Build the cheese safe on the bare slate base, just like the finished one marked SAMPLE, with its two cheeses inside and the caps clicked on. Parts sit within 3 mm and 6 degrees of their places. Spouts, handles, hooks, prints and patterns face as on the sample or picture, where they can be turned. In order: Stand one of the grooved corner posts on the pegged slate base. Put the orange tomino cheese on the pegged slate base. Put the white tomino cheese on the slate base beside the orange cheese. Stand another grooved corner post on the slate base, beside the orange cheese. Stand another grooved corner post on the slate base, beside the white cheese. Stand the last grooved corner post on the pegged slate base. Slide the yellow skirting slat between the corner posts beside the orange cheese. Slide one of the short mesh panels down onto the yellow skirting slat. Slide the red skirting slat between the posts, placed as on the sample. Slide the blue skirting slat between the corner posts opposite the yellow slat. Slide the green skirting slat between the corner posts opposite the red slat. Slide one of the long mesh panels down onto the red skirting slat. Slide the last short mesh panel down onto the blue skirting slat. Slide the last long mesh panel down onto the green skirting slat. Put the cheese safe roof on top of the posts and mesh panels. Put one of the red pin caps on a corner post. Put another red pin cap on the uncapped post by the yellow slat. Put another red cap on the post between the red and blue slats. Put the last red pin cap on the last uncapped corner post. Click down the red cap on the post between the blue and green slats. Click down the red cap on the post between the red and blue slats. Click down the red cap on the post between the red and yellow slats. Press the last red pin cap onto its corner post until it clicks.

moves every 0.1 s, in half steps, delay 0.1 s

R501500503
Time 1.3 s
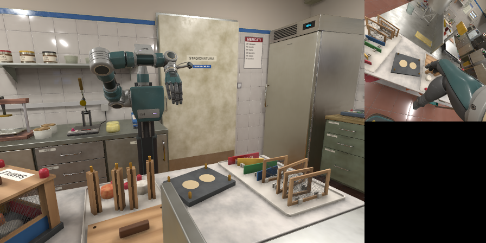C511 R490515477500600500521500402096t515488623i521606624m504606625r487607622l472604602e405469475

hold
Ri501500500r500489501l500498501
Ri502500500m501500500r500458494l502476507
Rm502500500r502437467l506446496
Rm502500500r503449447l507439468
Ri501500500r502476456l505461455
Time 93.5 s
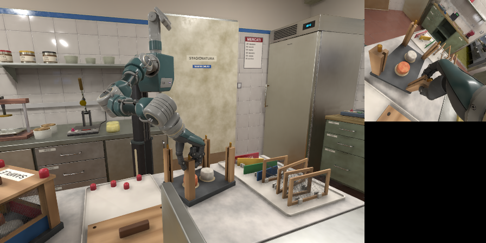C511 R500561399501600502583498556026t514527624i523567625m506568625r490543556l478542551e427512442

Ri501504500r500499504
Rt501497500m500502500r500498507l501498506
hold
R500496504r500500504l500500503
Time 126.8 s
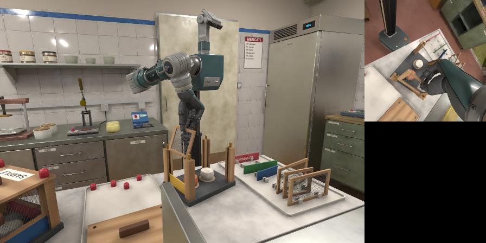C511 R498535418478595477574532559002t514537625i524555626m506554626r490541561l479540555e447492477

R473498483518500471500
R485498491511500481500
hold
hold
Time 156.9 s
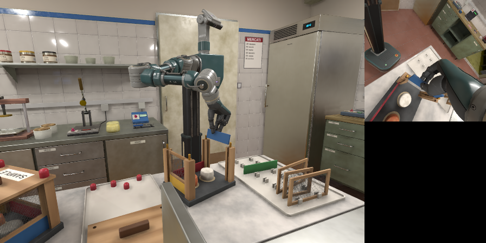C511 R530545448488599493577514563001t514538624i523555625m506554625r490543556l478542551e449486473

hold
hold
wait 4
R502502504498502499500
R502506504499504497500
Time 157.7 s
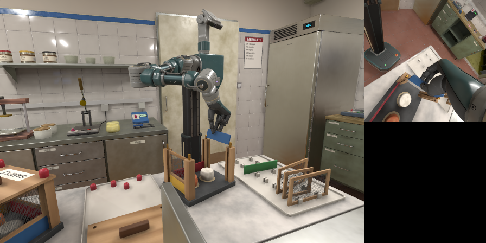C511 R530545448488599493577514562001t514538624i523555625m506554625r490543556l478542551e449486473

R500508504499504497500
R500506504499504497500
R500504504
R502504504
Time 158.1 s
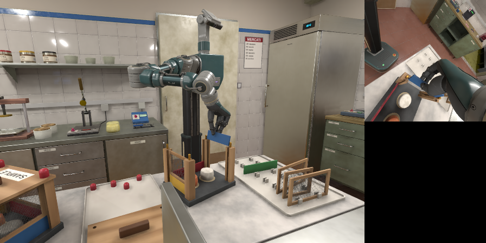C511 R530547448490599493579513560001t514538624i523555625m506554625r490543556l478542551e448486474

R502504504501500498500
R502504504502500497500
R497506501507500488500
R492506498511500481500
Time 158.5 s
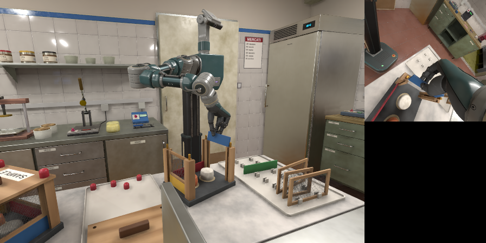C511 R530548448492600494579510560001t514538624i523555625m506554625r490543556l478542551e448486474

R491504499508500486500
hold
hold
hold
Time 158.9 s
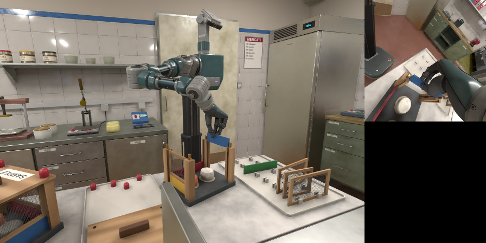C511 R529549448500600500580500560001t514538624i523555625m506554625r490543556l478542551e446487476

hold
R499504502505500496500
R496508500508500491500
R496512500506500490500
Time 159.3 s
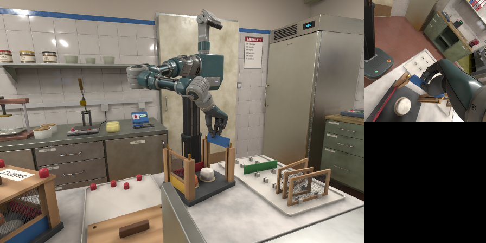C511 R529549448502600502580497560001t514538624i523555625m506554625r490543556l478542551e446487476

R496514500505500491500
R499526502
R501538503501498498500t501511497i499494498
R500548504
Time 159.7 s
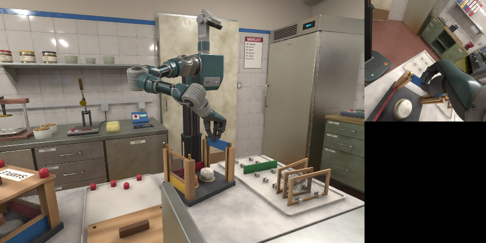C511 R529554447507600505579491560001t514538624i523555625m506554625r490543556l478542551e446489476

R499550502
R500554504
R501554503
R501556503
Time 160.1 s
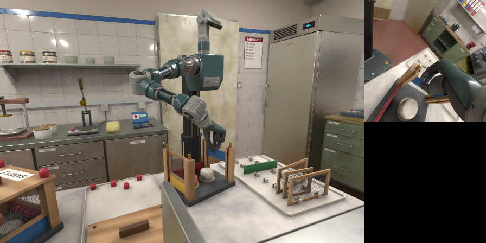C511 R528566447507600506579491561001t514538624i523555625m506554625r490543556l478542551e449493476

R501554503e516520496
R500554504e516518496
R501548503
R501536503
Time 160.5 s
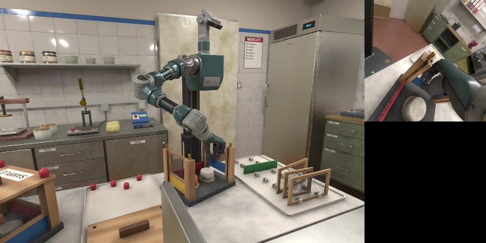C511 R529578447507600506579491561001t514538624i523555625m506554625r490543556l478542551e452498475

R501520503
R501508503
hold
R501498503
